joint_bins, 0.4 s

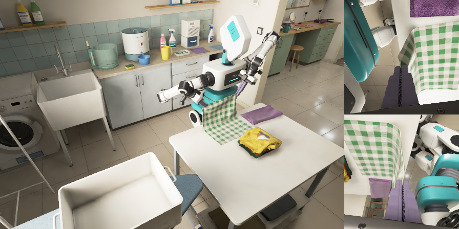R joints -52 67 88 116 -42 113 125, 218 -365 213, 2 68 -73, -99 10 7, 2. L joints 149 11 -116 111 -16 57 -29, 252 -64 213, -20 -29 -93, 98 -11 -18, 2. Torso joints 264. Base. Camera 1058 -1193 952, -68 45 -57, 57 82 -3

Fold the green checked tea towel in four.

135 139 99 120 112 115 116 1 117 121 115 118 124 124 117 0 128 128 128 128
